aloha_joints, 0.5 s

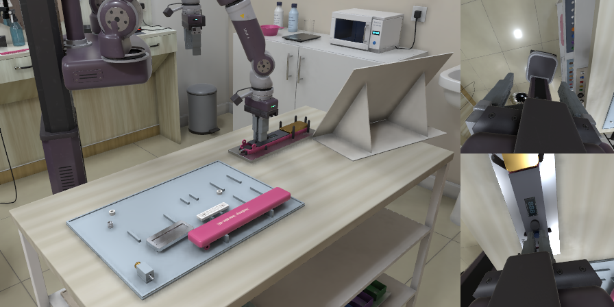R joints 18 30 60 66 0 24 -41, 425 -304 49, 0 0 -100, 38 -92 0, 11. L joints -16 17 5 133 0 25 16, 333 108 235, 0 0 -100, 0 -100 0, 94. Torso joints 819. Base. Camera -70 -1414 572, 30 85 -43, 94 -34 0
[-0.287, 0.289, 0.088, 2.322, 0.000, 0.443, 0.287, 1.00, 0.309, 0.522, 1.047, 1.148, 0.006, 0.425, -0.708, 0.12, 0.819, 0.000, 0.000, 0.000]

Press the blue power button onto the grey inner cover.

[-0.287, 0.291, 0.087, 2.320, 0.000, 0.445, 0.287, 1.00, 0.306, 0.538, 1.045, 1.138, 0.001, 0.424, -0.701, 0.00, 0.819, 0.000, 0.000, 0.000]
